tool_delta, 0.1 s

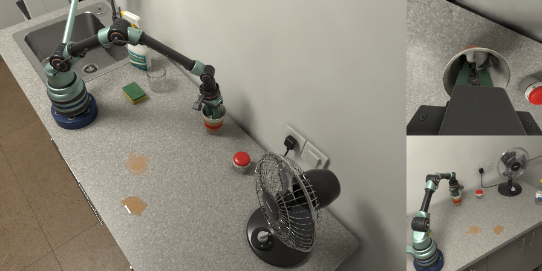R 49 1019 856, 11 99 -2, 78 -10 -61, 18. Camera 1081, 1 79 61, 100 -1 0

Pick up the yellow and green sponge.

R502502468498501500500
